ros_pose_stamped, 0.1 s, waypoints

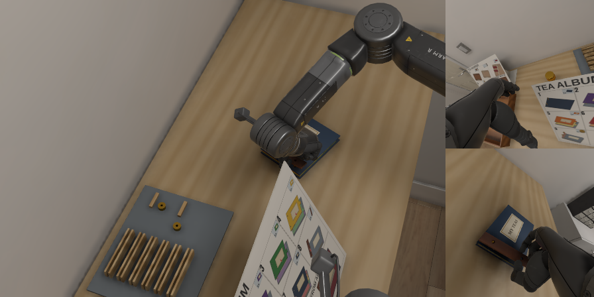R 403 -409 34, 0 1 -100, -77 -64 0, 9, tips 17 30 107, 18 63 108, 6 45 63, -10 43 56, -22 42 51. L 588 171 318, 0 0 -100, -100 0 0, 96, tips 15 12 123, 21 -106 124, 4 -106 125, -13 -107 122, -28 -104 102. Base. Camera 649 405 1116, -6 -63 -78, -99 13 -2
right_pose: {position: {x: 0.4032, y: -0.4090, z: 0.0344}, orientation: {x: -0.905, y: 0.425, z: 0.003, w: 0.002}}
right_gripper: {position: 0.0087}
right_thumb: {thumb_x: 0.0173, thumb_y: 0.0303, thumb_z: 0.1065}
right_index: {index_x: 0.0177, index_y: 0.0629, index_z: 0.1083}
right_middle: {middle_x: 0.0064, middle_y: 0.0452, middle_z: 0.0630}
right_ring: {ring_x: -0.0099, ring_y: 0.0431, ring_z: 0.0560}
right_little: {little_x: -0.0220, little_y: 0.0421, little_z: 0.0513}
left_pose: {position: {x: 0.5877, y: 0.1709, z: 0.3178}, orientation: {x: 0.707, y: -0.707, z: -0.001, w: 0.002}}
left_gripper: {position: 0.0960}
left_thumb: {thumb_x: 0.0151, thumb_y: 0.0120, thumb_z: 0.1231}
left_index: {index_x: 0.0211, index_y: -0.1057, index_z: 0.1242}
left_middle: {middle_x: 0.0040, middle_y: -0.1062, middle_z: 0.1253}
left_ring: {ring_x: -0.0125, ring_y: -0.1069, ring_z: 0.1215}
left_little: {little_x: -0.0281, little_y: -0.1044, little_z: 0.1022}
base: {forward: 0.0000, left: 0.0000, turn_left: 0.000}

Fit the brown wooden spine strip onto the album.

right_pose: {position: {x: 0.4031, y: -0.4088, z: 0.0325}, orientation: {x: -0.907, y: 0.421, z: 0.005, w: 0.004}}
right_gripper: {position: 0.0000}
right_thumb: {thumb_x: 0.0171, thumb_y: 0.0342, thumb_z: 0.1040}
right_index: {index_x: 0.0186, index_y: 0.0575, index_z: 0.1057}
right_middle: {middle_x: 0.0064, middle_y: 0.0445, middle_z: 0.0628}
right_ring: {ring_x: -0.0101, ring_y: 0.0429, ring_z: 0.0551}
right_little: {little_x: -0.0216, little_y: 0.0420, little_z: 0.0515}
left_pose: {position: {x: 0.5874, y: 0.1709, z: 0.3180}, orientation: {x: 0.707, y: -0.707, z: -0.001, w: 0.001}}
base: {forward: -0.0001, left: 0.0003, turn_left: 0.000}
